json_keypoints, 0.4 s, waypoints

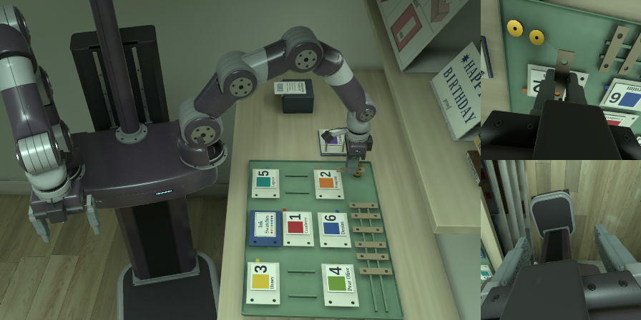R 326 -123 309, 0 0 -100, 0 -100 0, 94. L 59 627 88, 1 0 -100, 97 -23 1, 19. Base. Camera 1040 132 1122, -72 12 -69, 18 98 -3
{"right": {"points": [326.7, -123.0, 428.5, 326.5, -66.0, 308.5, 326.5, -180.0, 308.6]}, "left": {"points": [57.9, 627.7, 208.0, 77.7, 622.5, 88.1, 39.6, 631.6, 87.9]}, "base": [0.0, 0.0, 0.000]}

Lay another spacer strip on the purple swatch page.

{"right": {"points": [325.8, -122.8, 428.8, 325.6, -66.0, 308.8, 325.7, -180.0, 308.9]}, "left": {"points": [-97.1, 636.8, 199.8, -79.7, 632.3, 79.8, -114.9, 640.4, 79.8]}, "base": [-0.3, 0.0, 0.000]}
